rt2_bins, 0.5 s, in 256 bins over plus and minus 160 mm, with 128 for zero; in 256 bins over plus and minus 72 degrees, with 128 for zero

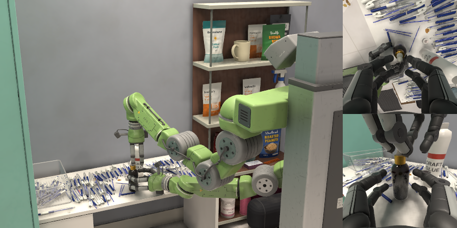R 603 379 61, 82 57 -9, 57 -82 1, 55, tips 18 -36 146, 18 36 146, -18 35 146, -18 -35 147. L 611 368 135, 0 -1 -100, 96 -29 0, 26, tips 18 21 147, 18 -21 146, -18 -20 147, -18 20 147. Camera -1031 901 867, 88 -37 -29, -39 -92 -1

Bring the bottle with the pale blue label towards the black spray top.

0 101 86 144 129 128 122 141 128 128 128 128 128 128 128 128 128 128 128 128 126 125 154 122 124 138 205 128 128 128 128 128 128 128 128 128 128 128 128
